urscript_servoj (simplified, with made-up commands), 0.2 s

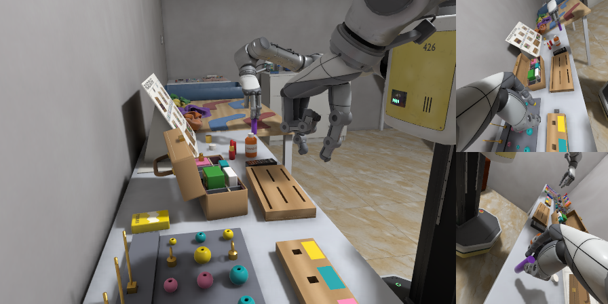R joints 2 80 12 119 117 -85 -54, 433 -432 111, 0 -1 -100, 9 100 -1, 12, tips 16 37 134, 26 64 135, 6 66 136, -11 47 60. L joints 114 97 -109 132 115 -41 -14, 504 286 204, 0 1 -100, -50 87 0, 13, tips 15 -30 134, 16 -71 136, 7 -47 79, -11 -43 71. Torso joints 628. Base. Camera 698 730 354, -13 -94 -31, -99 15 -3
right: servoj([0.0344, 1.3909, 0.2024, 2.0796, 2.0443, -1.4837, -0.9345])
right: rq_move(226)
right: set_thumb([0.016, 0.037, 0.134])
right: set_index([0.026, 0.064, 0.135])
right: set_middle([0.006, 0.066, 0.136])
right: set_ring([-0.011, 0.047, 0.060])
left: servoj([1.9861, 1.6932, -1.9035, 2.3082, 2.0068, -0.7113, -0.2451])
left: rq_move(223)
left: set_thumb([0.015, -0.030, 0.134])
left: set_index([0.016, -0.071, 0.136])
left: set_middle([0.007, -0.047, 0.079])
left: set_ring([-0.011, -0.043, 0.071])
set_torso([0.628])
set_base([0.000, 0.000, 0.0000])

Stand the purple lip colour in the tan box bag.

right: servoj([0.1755, 1.4027, 0.1220, 2.1314, 2.0559, -1.4620, -0.8092])
right: rq_move(255)
right: set_thumb([0.016, 0.053, 0.128])
right: set_index([0.024, 0.057, 0.132])
right: set_middle([0.006, 0.057, 0.131])
right: set_ring([-0.011, 0.046, 0.060])
left: servoj([1.9854, 1.6925, -1.9037, 2.3068, 2.0080, -0.7110, -0.2468])
left: set_index([0.016, -0.072, 0.135])
left: set_middle([0.007, -0.047, 0.080])
set_base([0.000, 0.000, -0.0003])
